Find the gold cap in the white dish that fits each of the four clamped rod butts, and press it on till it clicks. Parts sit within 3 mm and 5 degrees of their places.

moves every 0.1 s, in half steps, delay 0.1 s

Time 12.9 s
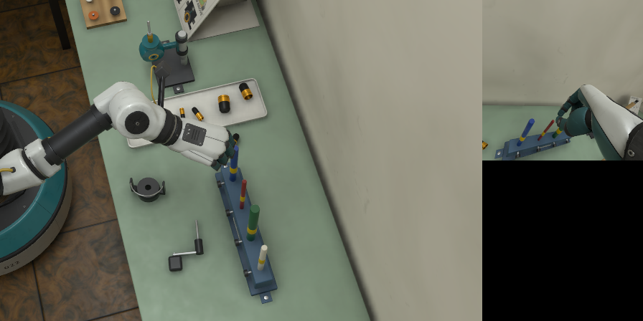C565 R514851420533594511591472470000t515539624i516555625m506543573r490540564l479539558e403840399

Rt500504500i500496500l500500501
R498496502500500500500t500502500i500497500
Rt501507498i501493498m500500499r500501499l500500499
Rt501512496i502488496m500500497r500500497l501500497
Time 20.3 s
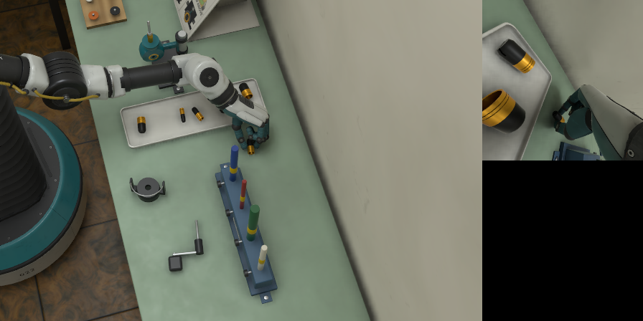C565 R531921459504585447600500507005t515531624i516558625m506544573r490541565l479539559e427867469

R502466498m500500497r500500497l501500497
R511442496504504499500m500500497r500500497
R516426488509510495500i502488496m500500497l501501497
R522406473518522487500m500500497r500500497
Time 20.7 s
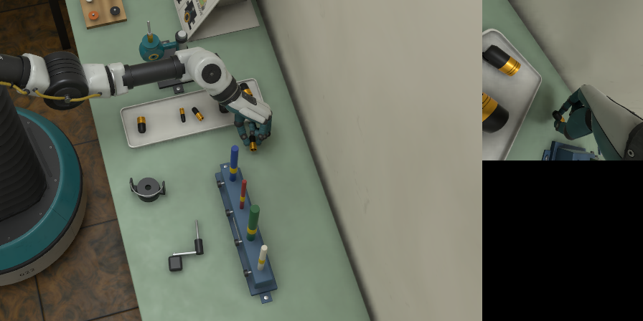C565 R533911458503586450600499504004t515532624i516558625m507544569r490540561l479539556e429865468

R524398459525534480500
R524396447530540474500m500500497r500501497l500500498
R519398442533540471500
R512406435535536467500
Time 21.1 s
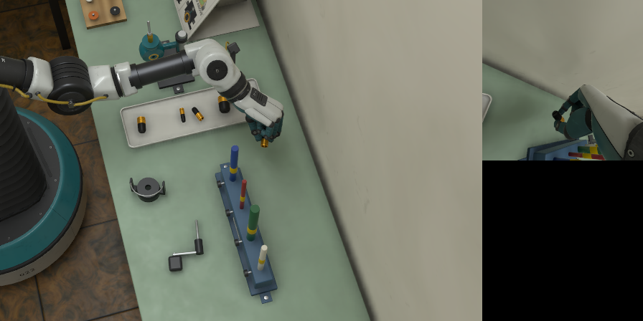C565 R539891449508594467596483476004t515532624i516558625m507544566r490541558l479540553e433862461

R509412431538534465500m500500497r500501498l500501498
R505416426538532465500
R504418424540530466500
R498424421542528466500m500501499r499501499l500501499
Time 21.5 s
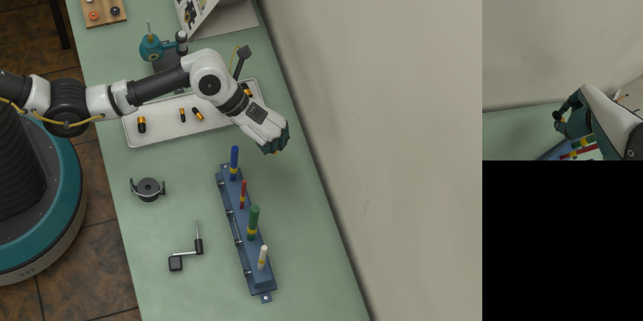C565 R542874434528596490581471448004t515532624i516558625m507544563r490542557l479541551e432862446

R495428416544526466500
R494432410545524469500
R490436405547524469500
R487444401549526469500
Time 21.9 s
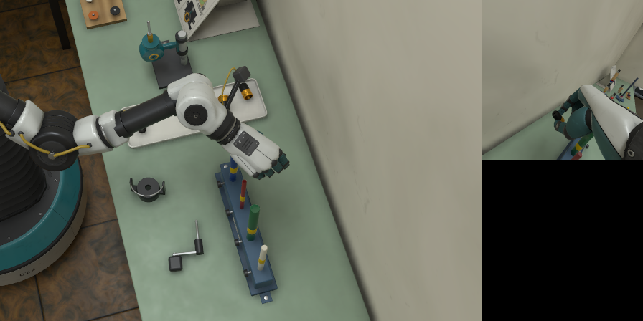C565 R542860416549586513563475426005t515532624i516558625m507545563r490543556l478542551e428859424

R483454398547528471500
R478466393543530472500
R474482393536532473500
R470508402528534474500
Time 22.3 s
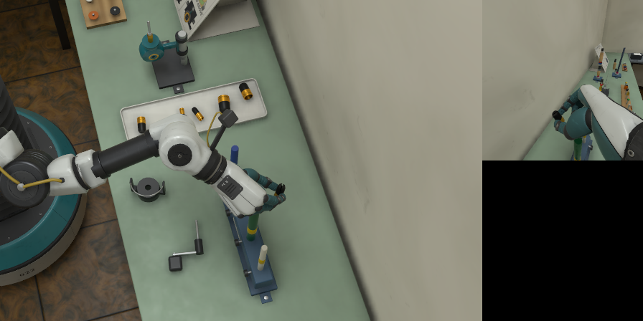C565 R539853395569568524541490410005t515532624i516558625m507545563r490543556l478542551e417850401

R468534416524536477500
R473556441519534481500
R479566462515528484500
R484564483510518489500
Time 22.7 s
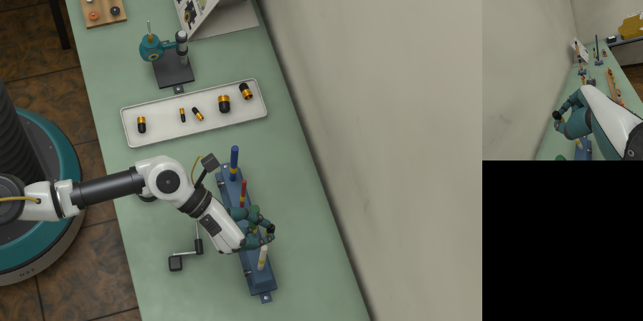C565 R534863381583554515519499402005t515532624i516558625m507545563r490543556l478542551e409848394

R491544495505510495500
R494522501t502513496i501489496
R496508501
hold
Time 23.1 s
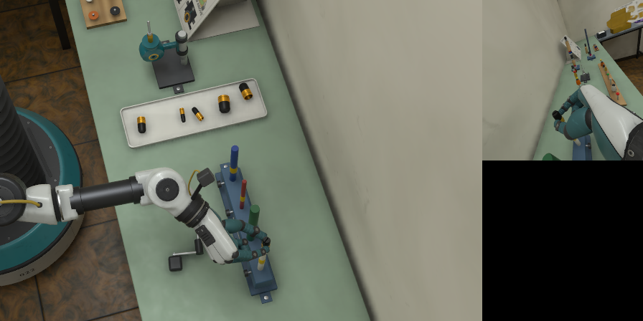C565 R533870380585552512514500401005t516532624i516558625m507545563r490543556l478542551e408853396

hold
hold
R496498501t503521493i504481492m500500501r500500501l500500501
R496502501t504530487i506472486
R496506501502502500500t504531486i505471485
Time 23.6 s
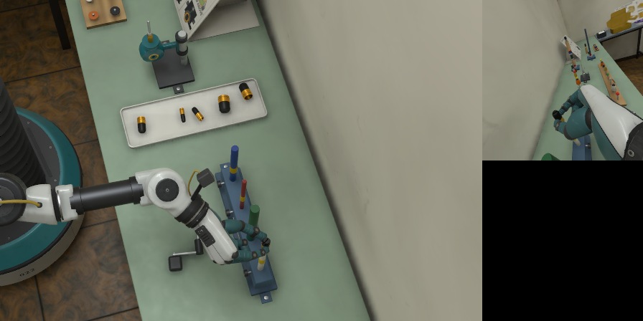C565 R533871380585552512514500401004t516533624i518558625m507545563r490542556l478542551e408853396

R496508501t504531486i504470484r500501499
R496506501500500500500t503524491i504477490m500500499l500500499
R496506501t502516495i503484494m500500498
R496506499t501514495i502486495m500500499
